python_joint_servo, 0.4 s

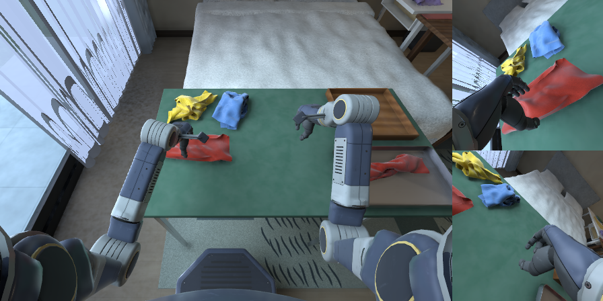R joints 29 25 -22 102 18 -90 -9, 495 -245 932, 0 0 -100, 99 14 0, 15, tips 15 26 125, 15 68 125, 7 44 74, -10 40 66, -21 39 60. L joints 26 17 -41 97 3 -75 14, 495 139 856, 1 0 -100, -100 7 -1, 65, tips 15 -7 124, 21 -87 125, 4 -87 125, -12 -88 122, -28 -90 109. Torso joints 600. Base. Head 0 57. Camera 72 0 1452, 56 0 -83, 0 -100 0
right.servo_j([0.508, 0.440, -0.387, 1.779, 0.308, -1.566, -0.149])
right.gripper.move(0.015)
right.move_thumb(0.015, 0.026, 0.125)
right.move_index(0.015, 0.068, 0.125)
right.move_middle(0.007, 0.044, 0.074)
right.move_ring(-0.010, 0.040, 0.066)
right.move_little(-0.021, 0.039, 0.060)
left.servo_j([0.450, 0.300, -0.721, 1.701, 0.059, -1.301, 0.243])
left.gripper.move(0.065)
left.move_thumb(0.015, -0.007, 0.124)
left.move_index(0.021, -0.087, 0.125)
left.move_middle(0.004, -0.087, 0.125)
left.move_ring(-0.012, -0.088, 0.122)
left.move_little(-0.028, -0.090, 0.109)
torso.move(0.600)
base.move(0.000, 0.000, 0.000)
head.move(-0.001, 0.999)

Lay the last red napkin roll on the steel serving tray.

right.servo_j([0.506, 0.441, -0.387, 1.781, 0.308, -1.568, -0.147])
right.move_middle(0.006, 0.044, 0.073)
left.servo_j([0.449, 0.296, -0.721, 1.688, 0.056, -1.285, 0.243])
